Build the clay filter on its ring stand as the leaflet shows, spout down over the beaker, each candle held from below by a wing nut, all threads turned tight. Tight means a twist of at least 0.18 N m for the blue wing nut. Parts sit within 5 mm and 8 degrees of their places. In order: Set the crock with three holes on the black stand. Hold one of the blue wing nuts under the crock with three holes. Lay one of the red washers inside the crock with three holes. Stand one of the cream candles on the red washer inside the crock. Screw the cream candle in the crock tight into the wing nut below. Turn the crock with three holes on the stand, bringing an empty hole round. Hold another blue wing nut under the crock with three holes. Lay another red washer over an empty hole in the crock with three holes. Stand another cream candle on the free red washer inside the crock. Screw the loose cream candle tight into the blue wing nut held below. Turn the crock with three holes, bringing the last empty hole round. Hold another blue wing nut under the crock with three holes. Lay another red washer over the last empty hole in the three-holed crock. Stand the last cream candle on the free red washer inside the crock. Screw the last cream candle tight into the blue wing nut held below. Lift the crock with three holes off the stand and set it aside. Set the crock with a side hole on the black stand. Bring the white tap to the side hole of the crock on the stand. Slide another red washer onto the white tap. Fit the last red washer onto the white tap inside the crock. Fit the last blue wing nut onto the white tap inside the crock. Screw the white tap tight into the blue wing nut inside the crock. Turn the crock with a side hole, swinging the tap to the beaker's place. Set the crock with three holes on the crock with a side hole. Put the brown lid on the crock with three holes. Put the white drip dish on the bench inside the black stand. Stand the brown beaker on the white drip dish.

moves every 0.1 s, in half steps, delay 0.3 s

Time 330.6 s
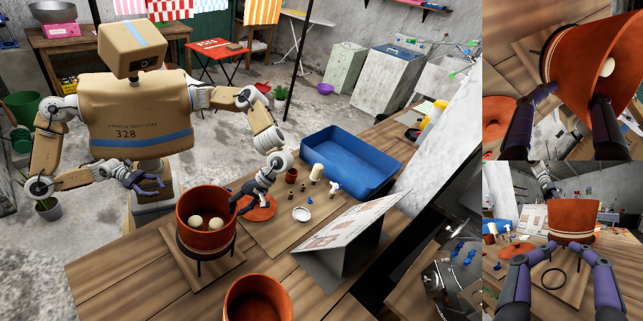C540 R443678409590496457457502410018t500483646i500517647e331692419 L513671384449584483419446476006t500509644i500486648e521606455

L496496501503498497500
L496496501505498488500
L494494502507500484500
L494496502506500482500i500543471
L494496502506500482500e466506471
L493510501507498484500t500482490i500532481
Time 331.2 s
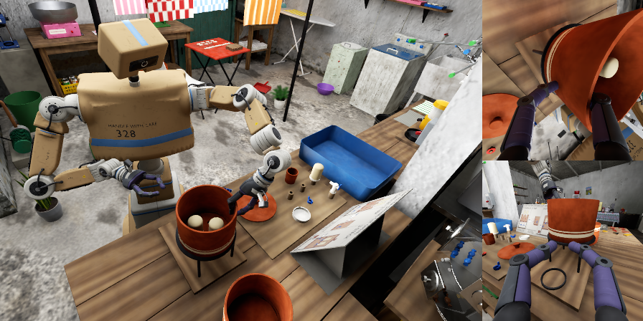C540 R444678409590496457457502410018t500483646i500517647e331692419 L513671383455588486415453475004t500508644i500488647e517604453

L493510501505498491500t500494497i500511495
Lt500501500i500498500
Lt500503500i500495501
L495506504t500505500i500494500
Lt500515501i500486500
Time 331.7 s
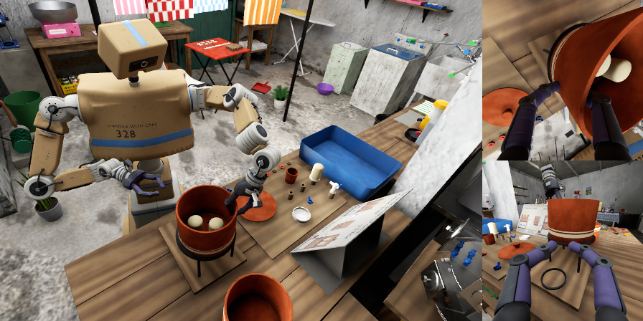C540 R444678409590496457457502410018t500483646i500517647e331692419 L513671383467594489410466473002t500509644i500490647e511603449

Lt500512501i500487499
Lt500508501i500492499
Lt500502501i500499500
hold
L498494504499500498500
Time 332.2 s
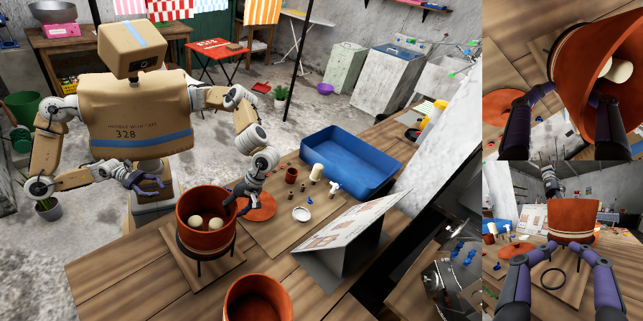C540 R443678409590496457457502410018t500483646i500517647e331692419 L512672383467594490410466472030t500522645i500476647e511604449

L497472505492498496500
L497448505484492493500e521466532
L496430508477488491500e534462547
L498422510473488489500e542464559
L496426508475490489500
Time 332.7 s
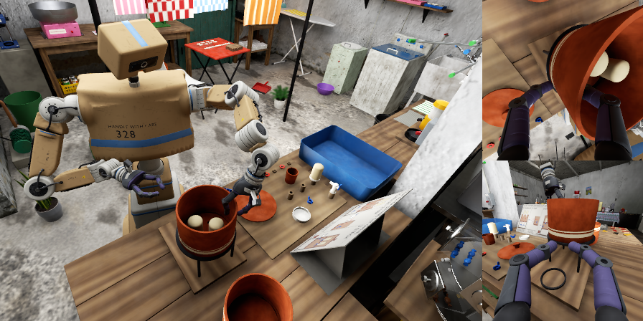C540 R443678409590496457457502410018t500483646i500517647e331692419 L512668383470594484410466472030t500523646i500477647e514599453

L497438505481492493500
L495466504492494496500
L497486503497498500500
hold
hold
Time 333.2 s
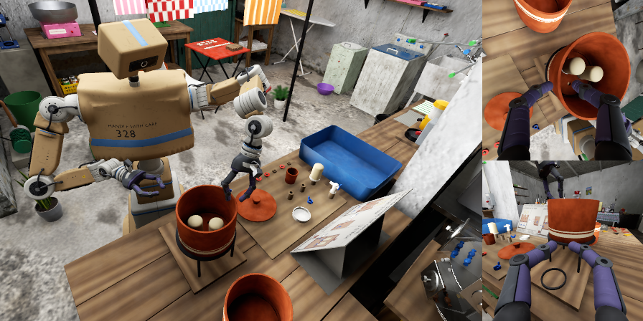C540 R444678409590496457457502410018t500483646i500517647e331692419 L512652384479591464410468471030t500523646i500477647e522592466

hold
hold
L495498504
L495500504
hold
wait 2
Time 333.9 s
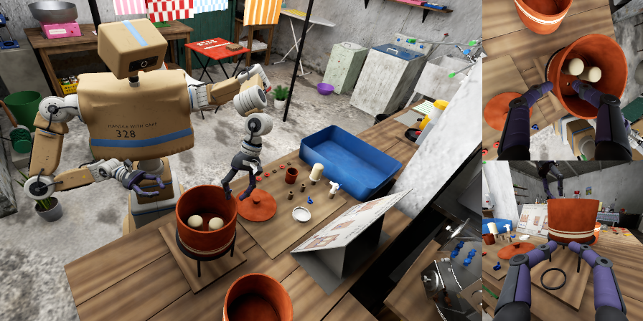C540 R444678409590496457457502410018t500483646i500517647e331692419 L512652384479591464410467471030t500523646i500477647e522592467

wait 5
B499503502
B497512507
B493525513
L505498506 B489537520
B487545525
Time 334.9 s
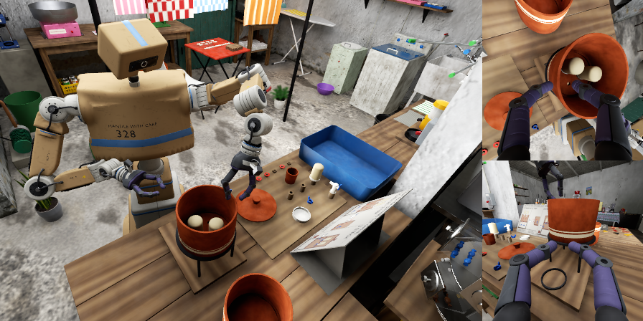C540 R445678410590496457458503409018t500483646i500517647e333692419 L513652386479591464410468470030t500523646i500477647e524592469

B485551529
B485550528
B486547526
B489538521
B492526515
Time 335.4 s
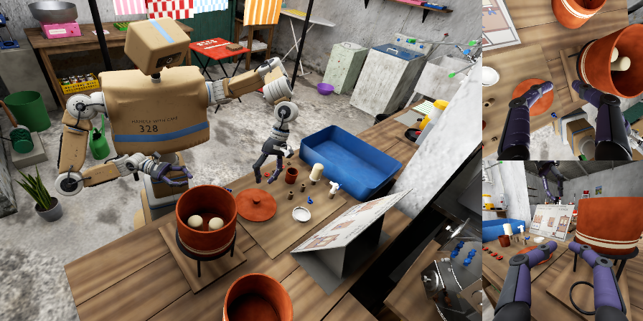C540 R472678429594496466466502406018t500483646i500517647e359692427 L543652410482591462413467462030t500523646i500477647e545592493

B497513507
B499512506
B500522511
B500537518
B500548523
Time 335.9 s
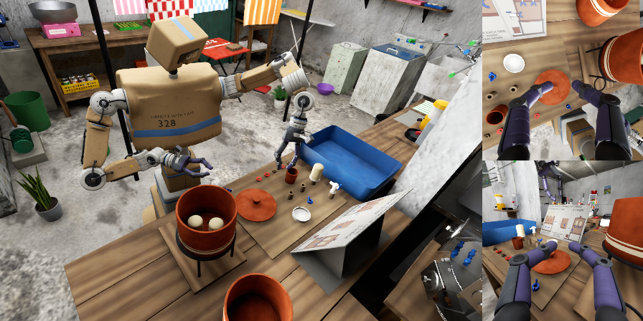C540 R485678438595496470470503405018t500483646i500517647e373691432 L556652423484591461415467458030t500523646i500477647e555592507

B499555527
B499556528
B499554527
B500544522
B500532516
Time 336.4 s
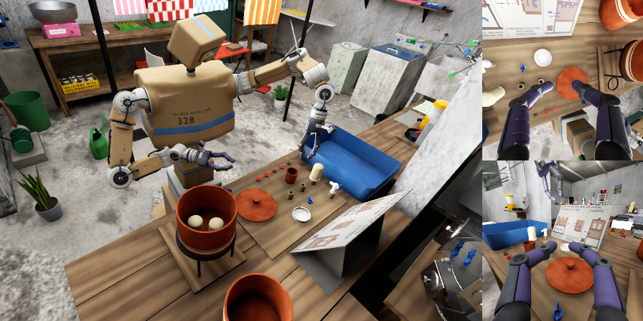C540 R514678455598496478478502402018t500483646i500517647e402692439 L586652446487591460419467451030t500523646i500477647e577592529

B500515508
hold
L490496498501500497500
L499498503
hold
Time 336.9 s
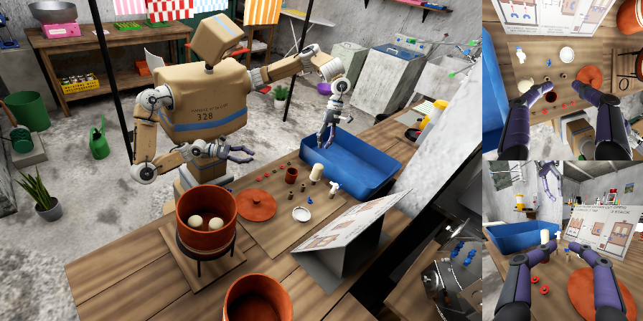C540 R528678465598496483483502401018t500483646i500517647e417691443 L601652459489591459422467447030t500523646i500477647e588592541

hold
hold
hold
hold
hold
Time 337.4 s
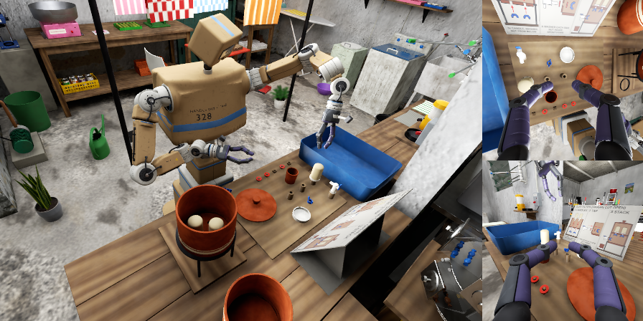C540 R528678465598496483483502401018t500483646i500517647e417692444 L601652460490591460421468447030t500523646i500477647e588592542

hold
R495500498473500499500t500501500i500497499 L497534497501504493500t500495500i500505500
R489502494445500499500t500505498i500492497 L496574491502508486500
R487504490425500499500t500502500i500497499 L495600485502512479500t500495500i500505500
R486504489414500499500t500499501i500501501e479474472 L496612482502514475500t500499500
R487504490411500498500e482472471 L497614484500516476500t500493497i500511496
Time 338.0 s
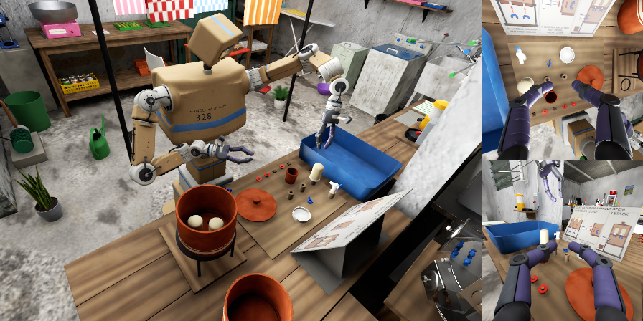C540 R527678464598492484483484403014t500484645i500515646e415691443 L601659458493592461419472449024t500520646i500480647e590595541

R485502491411500496500e483472472 L495614485500516476500t500499500i500501500
R487502490412502495500e486474473 L496612486498516477500t500493498i500510497e512566468
R487504490410502494500e489472474 L496614486496514477500t500503501i500497501
R489502490412502494500e489472476 L498602490496512482500t500496499i500507498
R487502490412504494500e489470476 L498586495498508486500t500503502i500496502
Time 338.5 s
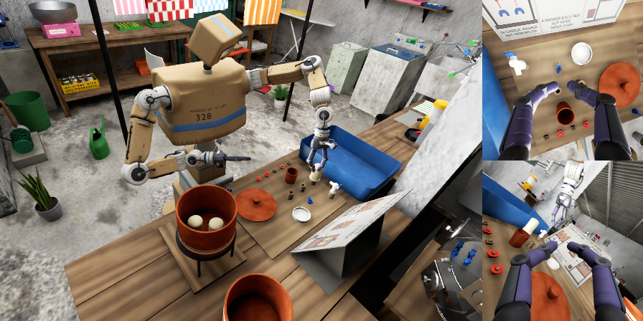C540 R524679462598482493482424437015t500484646i500515646e410685436 L601687454506593462409489460012t500515645i500486645e593608533

R488504492412504494500e494470476 L499548498498504490500
R488502492411504492500e494470476 Lt500503501i500495502
R489502490410504490500e496468477 L499498503
R489502490411504487500e496468477
R489502490413504486500e497468479
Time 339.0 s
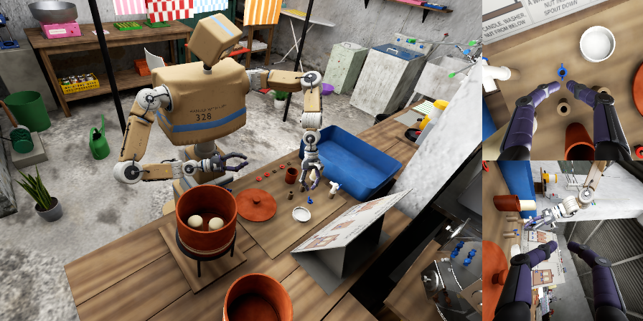C540 R522681459597476507476404511015t500484646i500515647e408678430 L601708452514591460406500467013t500516646i500486646e593618529

R489500490415502486500e497468479
R489500490413502482500e500466480
R489502490412502480500e503466481
R486502489411502478500e503466481
R486502489413502478500
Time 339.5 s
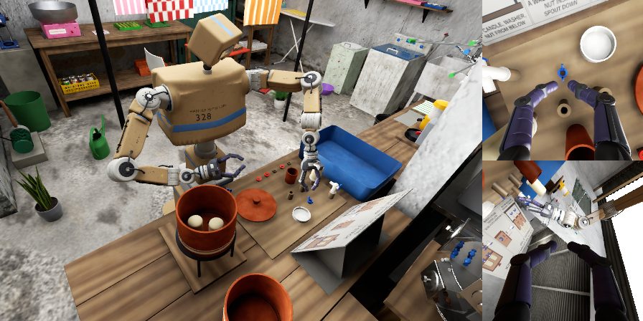C540 R519682457594476523468444576015t500484646i500515647e407669425 L601708452514591460406500467015t500516646i500485647e594618529

R485502487414500475500
R489502490419498475500
R505500496436498478500
R520496506456500485500
R517496510476500491500
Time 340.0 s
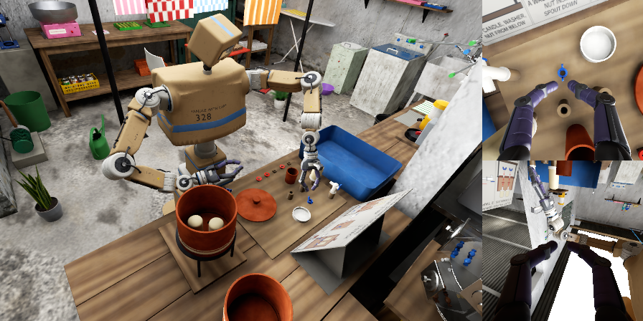C540 R515683454590482539465521591015t500483646i500515647e406661421 L601708452514591460406500467015t500516646i500485647e594618529

R507496506 L499498503
hold
hold
hold
hold
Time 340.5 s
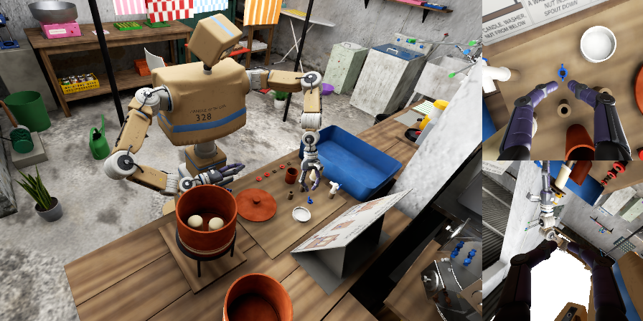C540 R518683454588484544468548582015t500483646i500515647e410660420 L601708452514591460406500467015t500516646i500485647e594618529

L501498502
L501496502
L501496502
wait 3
L499518498
L499536494
L500544491e500550485
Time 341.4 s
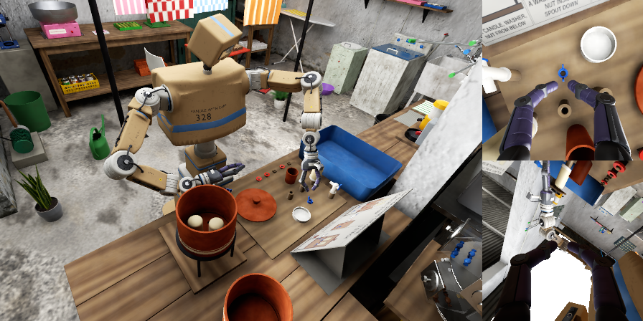C540 R518683454589484544468548582015t500483646i500515647e410660420 L601708452514591460406500467015t500516646i500485647e594618529

L501534493e499542487
L501526497
L499518498498500501500
L500508500
hold
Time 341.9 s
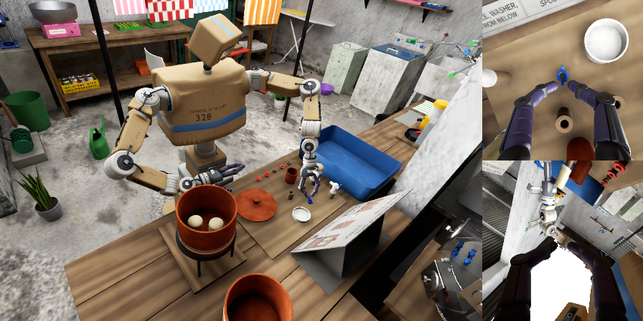C540 R518683454589484544468548582015t500484646i500515647e410660420 L601717450514591460406500467015t500516646i500485647e593626526

L499498503500500500500
Lt500495500i500505500
hold
Lt500495500i500505500
Lt500495500i500506500
Lt500495500i500505500
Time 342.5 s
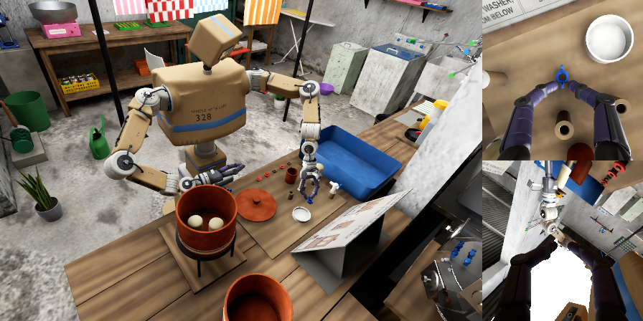C540 R518683454589484544468548582015t500483646i500515647e410660420 L601719449514591460406500467011t500514646i500486647e593627526

Lt500495500i500506500
Lt500495498i500509496
Lt500485492i500524486
Lt500476485i500537474
Lt500473483i500539471
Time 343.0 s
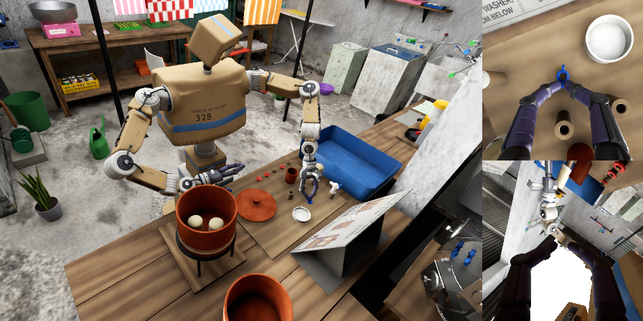C540 R518683454588484544468548582015t500483646i500515647e410660420 L601719449514591460406500467001t500509647i500491648e593627526

Lt500473483
Li500538472
Lt500474484
hold
hold
